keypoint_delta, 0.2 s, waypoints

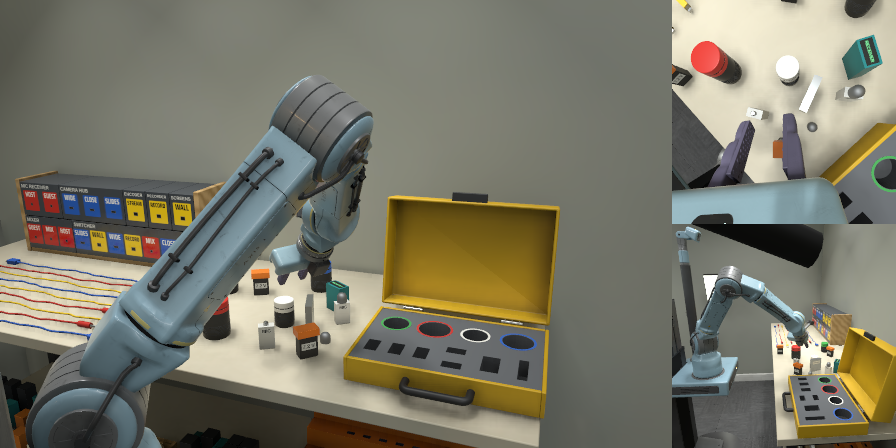R -78 391 1021, -34 77 54, 84 -1 55, 34. Base. Camera 544, -1 27 96, 100 2 0

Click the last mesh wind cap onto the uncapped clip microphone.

R528489524486507454465507478 B500500500
